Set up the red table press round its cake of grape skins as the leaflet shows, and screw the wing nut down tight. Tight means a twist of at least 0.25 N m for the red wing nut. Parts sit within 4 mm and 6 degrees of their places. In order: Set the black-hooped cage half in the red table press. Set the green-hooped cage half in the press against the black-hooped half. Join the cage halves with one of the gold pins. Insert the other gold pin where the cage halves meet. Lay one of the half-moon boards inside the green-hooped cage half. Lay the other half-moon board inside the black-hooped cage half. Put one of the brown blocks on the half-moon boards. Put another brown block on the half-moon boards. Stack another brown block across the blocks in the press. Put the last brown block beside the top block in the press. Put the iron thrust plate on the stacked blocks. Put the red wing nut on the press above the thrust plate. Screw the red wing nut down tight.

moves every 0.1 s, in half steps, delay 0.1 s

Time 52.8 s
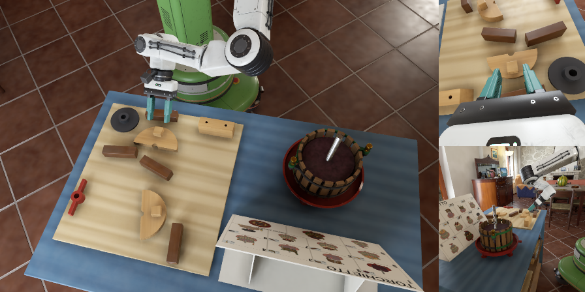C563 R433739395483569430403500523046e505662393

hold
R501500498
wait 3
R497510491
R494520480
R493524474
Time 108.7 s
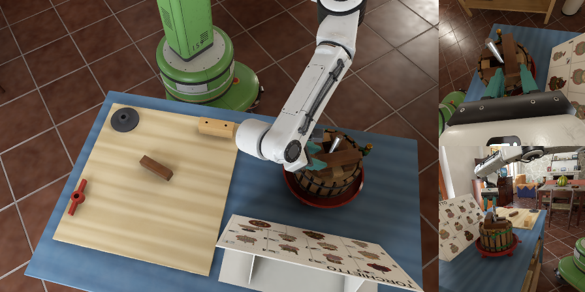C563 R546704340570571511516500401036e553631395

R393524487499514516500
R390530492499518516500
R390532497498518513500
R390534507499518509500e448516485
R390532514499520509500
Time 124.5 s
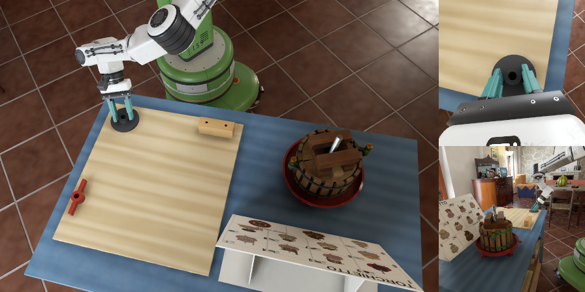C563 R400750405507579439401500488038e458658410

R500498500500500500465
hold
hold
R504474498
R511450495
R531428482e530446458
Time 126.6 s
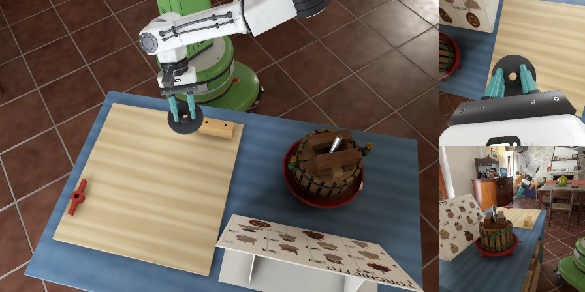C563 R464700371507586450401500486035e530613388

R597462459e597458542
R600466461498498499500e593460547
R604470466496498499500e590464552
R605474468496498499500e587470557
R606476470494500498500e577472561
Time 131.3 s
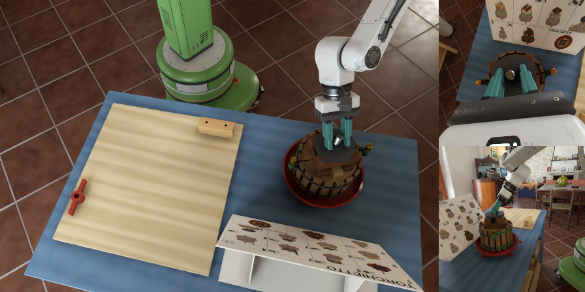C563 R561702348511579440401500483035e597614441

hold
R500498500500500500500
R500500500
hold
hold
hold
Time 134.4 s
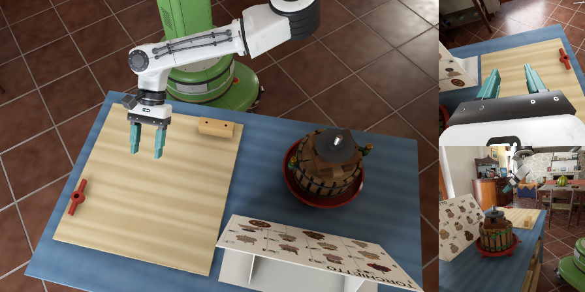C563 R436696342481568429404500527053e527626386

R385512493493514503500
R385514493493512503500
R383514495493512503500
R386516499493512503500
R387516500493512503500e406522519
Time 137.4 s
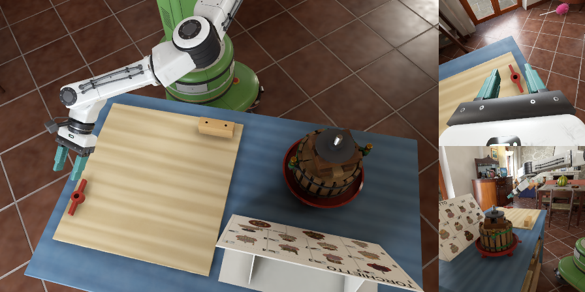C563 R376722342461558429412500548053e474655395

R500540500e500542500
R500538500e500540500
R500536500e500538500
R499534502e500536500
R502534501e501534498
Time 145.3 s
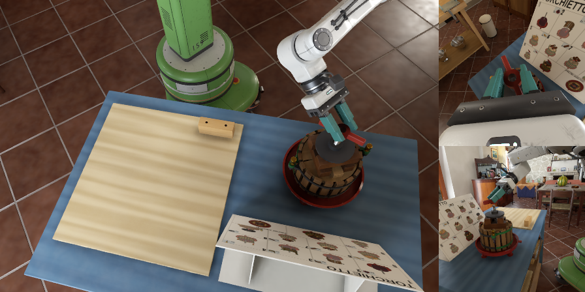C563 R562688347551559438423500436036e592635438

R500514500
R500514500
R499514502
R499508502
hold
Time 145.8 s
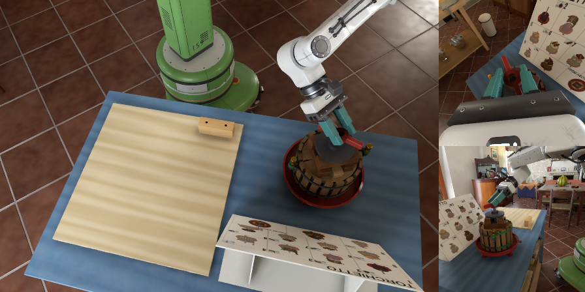C563 R563692347551559438423500436036e593637437

hold
hold
hold
R499502502502500501510
hold
R499500502
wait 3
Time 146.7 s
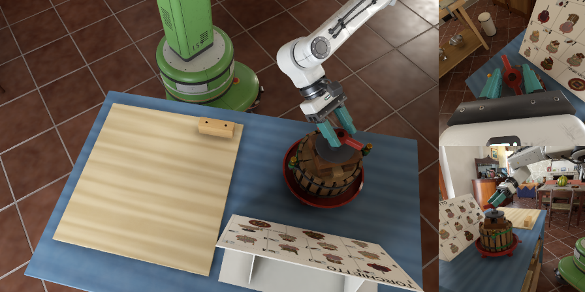C563 R562693348551560438423500436046e593638437

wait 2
R502480501500500500460
R502464504500500500460
R510466521500500500460
R519482537500500500460
R527498542500500500465
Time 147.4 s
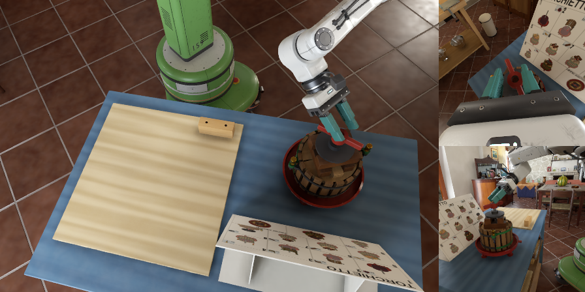C563 R563687349551560438423500436035e593634440

R531508533
R534518506e511506524
R532524480
R525520466
R518510466
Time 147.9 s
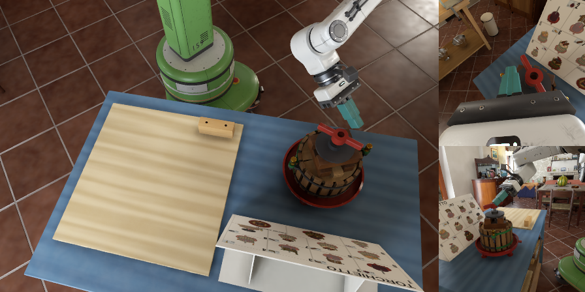C563 R572690354551560438423500436000e597635448

R509502479
hold
R498498499
hold
R497500493500496500500
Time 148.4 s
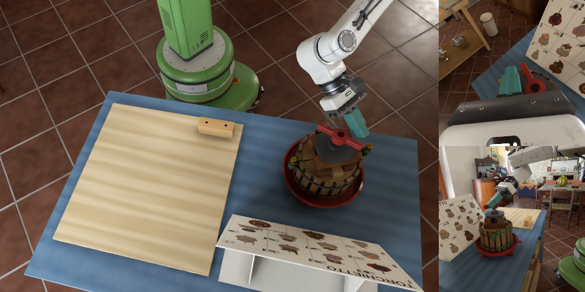C563 R574691349551560438423500436000e597637446

R489500466502484501500
R473500439504470505500
R448500441507462507500
R426500463507462507500
R416502500504462508500
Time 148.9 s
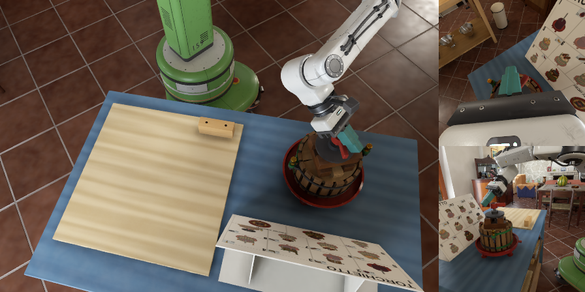C563 R566692338561564453439500421000e588639429

R420502534504462508500e439488436
R443502565504462508500e457468467
R471500584504460508500e477454495
R512502587503460509500e505468518
R542502578503460509500e522472536
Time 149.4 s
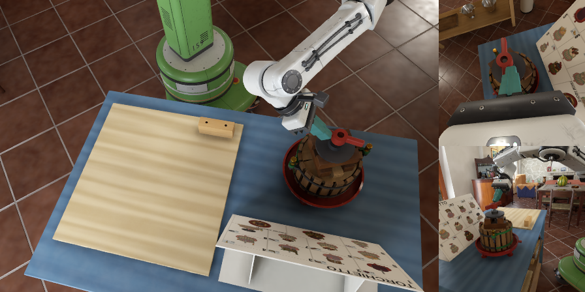C563 R552692352568570479470500405000e575634415

R570504554503460509500e527476542
R582502521501462510500e524492533
R580502481501462510500e513514506
R566502450501462510500e490526475
R533502428499462509500
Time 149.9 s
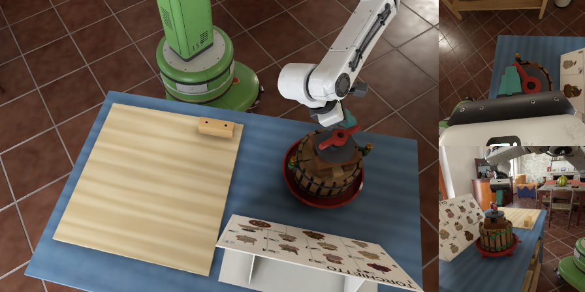C563 R570693357564576504506500400000e580631421

R501502419499462509500e436522429
R463502425497462508500e418516422
R434500444496462507500e416516430
R416502478494464508500e435508450
R414502510494464508500e459488478
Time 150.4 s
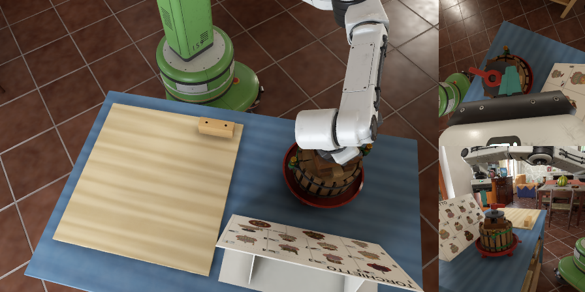C563 R564693340552582524541501409000e564637404

R429500546493462507500e496480502
R449502570493462507500e531484525
R486502582494462508500e558492543
R521502581494460508500e572494557
R554502564494460508500
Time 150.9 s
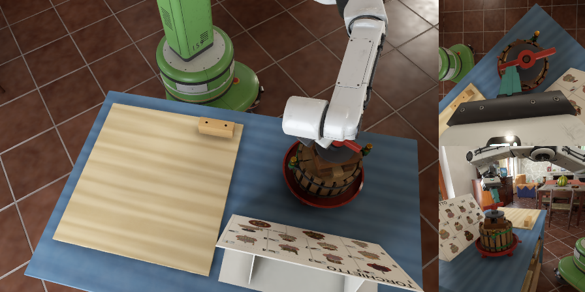C563 R551694355536587535570499428000e565634406

R576504538496462507500
R582506499494462506500
R575504466492460504500
R554502437491460503500
R522502419491462503500
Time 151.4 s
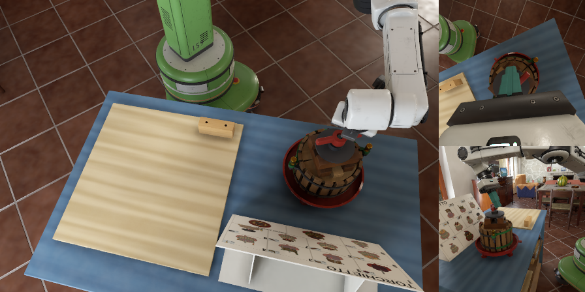C563 R570695356517590539591500458000e577637415

R485502418491464503500
R452502428490464501500e430520442
R426502456490462501500e459506468
R415502487488462499500
R421502525488462499500
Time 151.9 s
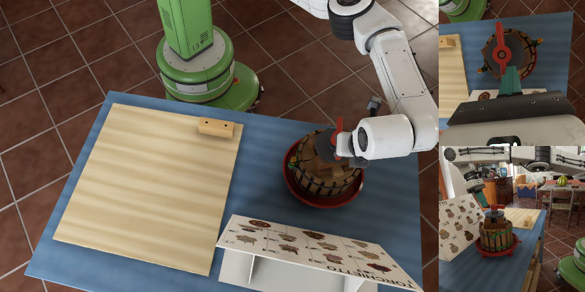C563 R560695340502594535600500493000e563643402

R435500555490462501500
R468500577490462501500
R501500585491462499500e585486589
R539500576491460499500e576486591
R565502555491460499500e563494582
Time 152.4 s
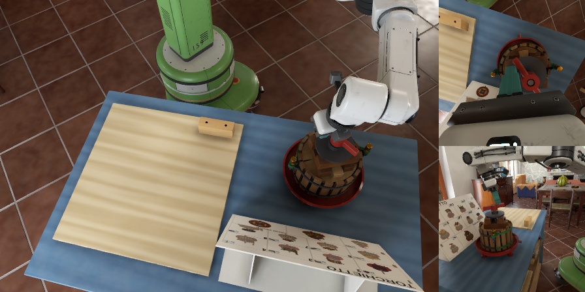C563 R551696356493597525596500527000e580641418

R581502520492462497500e541498558
R584502486493462496500e517500525
R569502450493462496500e493504488
R546502427492462494500
R506502415493462493500
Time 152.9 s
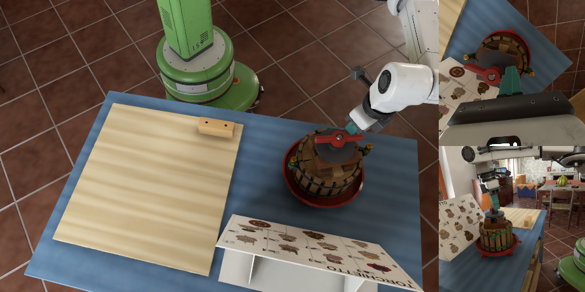C563 R570696354489598514580501559000e589640429

R471502421493462493500
R439502440493462493500
R420502469494462491500
R415502506494462491500
R426502540494462491500
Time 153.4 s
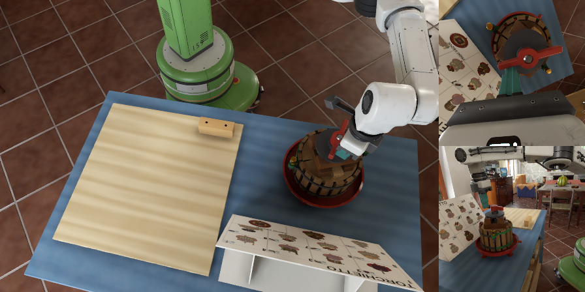C563 R558697339493600505555500584000e580642417

R453500567494462491500
R482500582496462492500e537466563
R520500583498470496500e541470572
R549500571499482497500e539484571
R576500538501492498500e531500554
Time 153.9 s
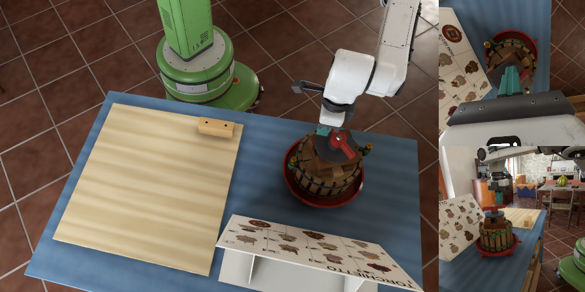C563 R553698358499600499527501596000e588635430

R585502506e519508529
R578502470e502514494
R561500447e488518468
R533500457e487512470
hold
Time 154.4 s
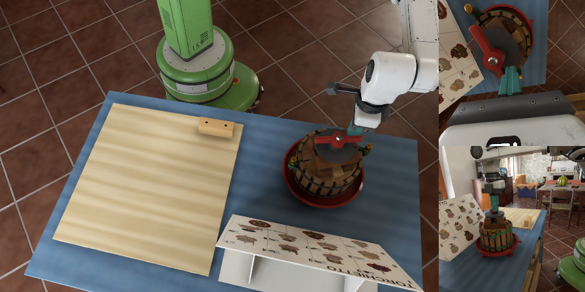C563 R571698353499600500525500597000e591637435

hold
hold
R498480499
R494464498500500500540
R473466494500500500540
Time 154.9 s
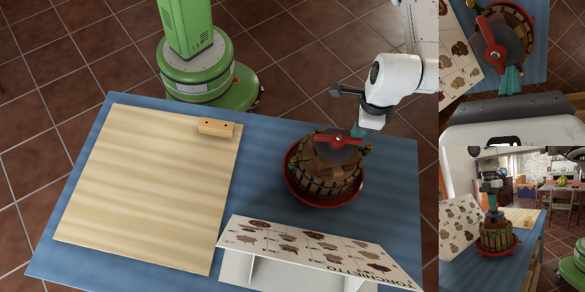C563 R572695353500600500525500597000e590637433

R454482489500500500540
R447492489500500500540
R455496492500500500540e485490483
R473498494500500500540
R489500498500500500539
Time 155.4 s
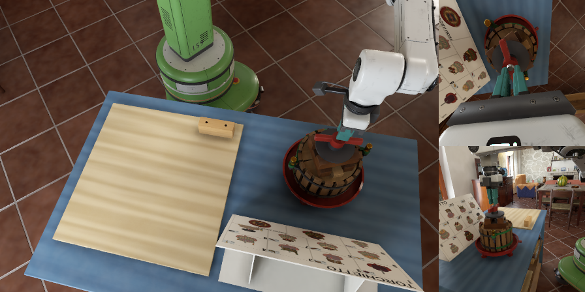C563 R561692350500600500525500597017e587634429

hold
hold
R500498500
hold
hold
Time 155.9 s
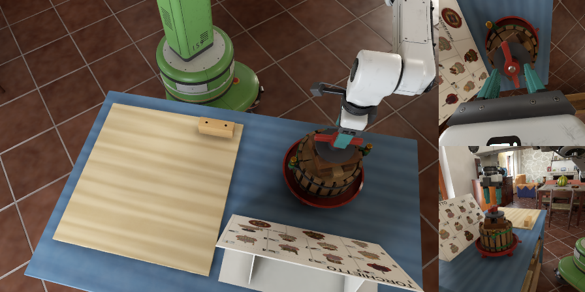C563 R560692350500600500525500597052e586633429

hold
R500504500500492500500
R500510500500486500500
R500516500500486500500
R500520500500490500500
R500524500500494500500
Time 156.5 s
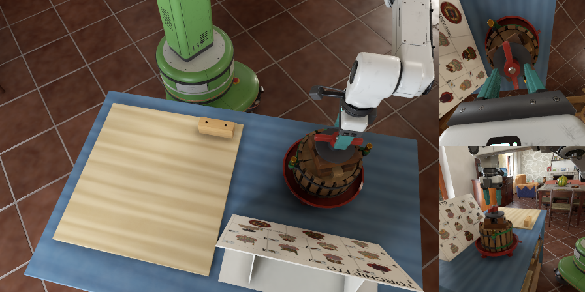C563 R560694350500600500517500598052e587634429

R500526500498498499460
R499518502498500499460
R499508502500500500460
hold
hold
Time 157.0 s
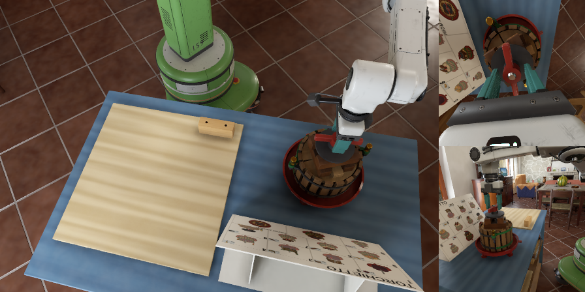C563 R560699350500600499515501599052e587637428

hold
hold
hold
R500500500500500500460
R500500500500500500462
hold
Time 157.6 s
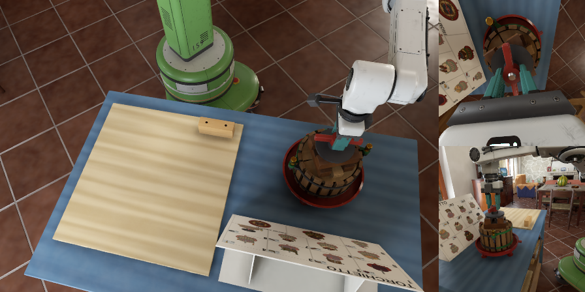C563 R560699350500600500515500599034e587637428

hold
R500500500500534500500e500500500
R500500500500570500500
R500500500500584500500
R500500500500584500500e503510499
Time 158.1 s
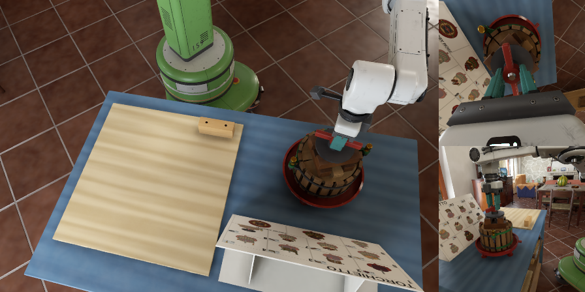C563 R560699350500600500546500589034e588638428

R500500500500584500500
R500500500500584500500
R500500500500584500500e501508498
R498500499500580500500
R498500499500552500500
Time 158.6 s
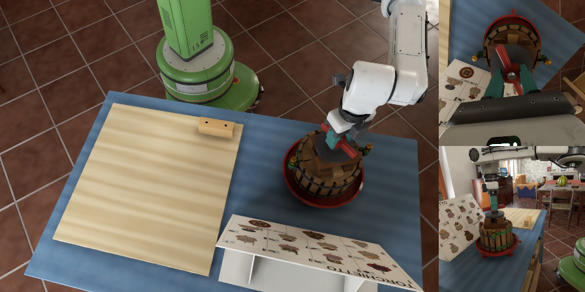C563 R560699350500600500594500533036e588641428

hold
R499500502500506500500
hold
hold
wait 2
R499500502500528500500
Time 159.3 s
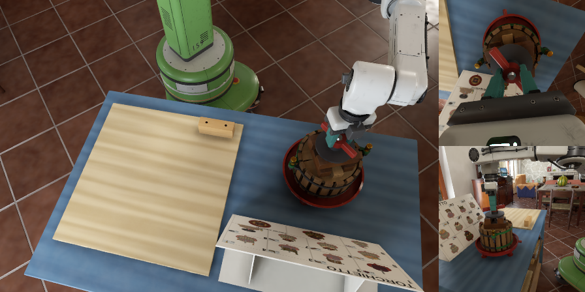C563 R560699350500600500598500517035e588641428

R499500502500552500500
R499500502500540500500e502504501
hold
hold
hold
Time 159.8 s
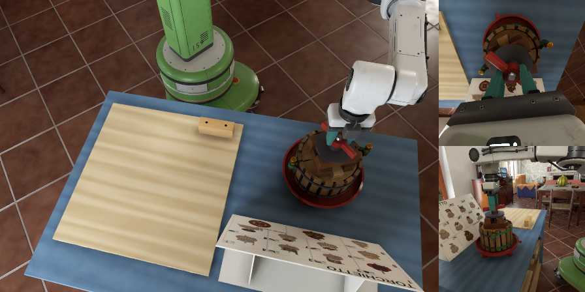C563 R560699350500600500600500495034e588642428

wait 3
R500500500500502500540
R500500500500500500540
R500500500500500500540
R500500500500500500540
R500498500500500500540
R500498500500500500540
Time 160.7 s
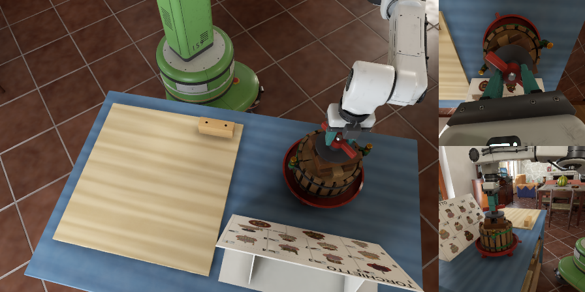C563 R560699350500600500600500495044e588642428

R500496500500500500540
R500494500500500500532
R497476501500494500500
R498456503500490500500e495472504
R493438522500490500500e501462517
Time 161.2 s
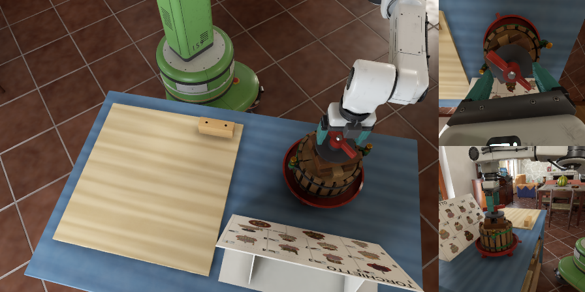C563 R560697350500600500600500497089e588641428

R487430542e507456533
R479426558500498500500e510454543
R475426563e509454544
R479438553e506464538
R486456539e503474528
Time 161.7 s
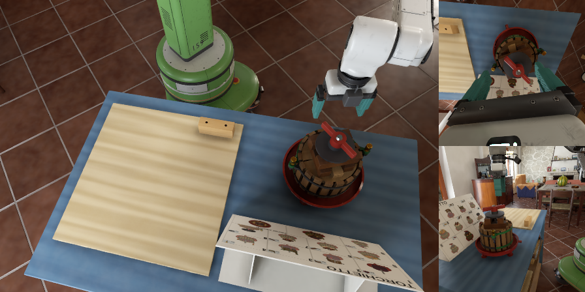C563 R556679361500600500600500502094e590630436

R493478522
hold
hold
hold
hold
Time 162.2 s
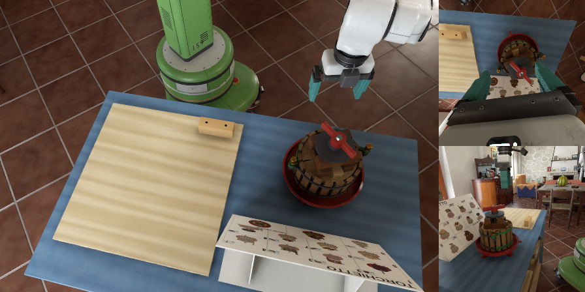C563 R554673366500600500600500502094e590626440

hold
hold
hold
hold
hold
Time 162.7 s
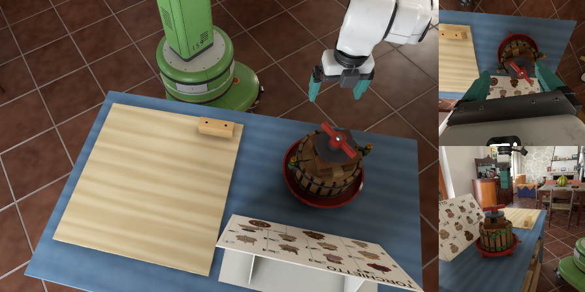C563 R554673366500600500600500502094e590626440

done
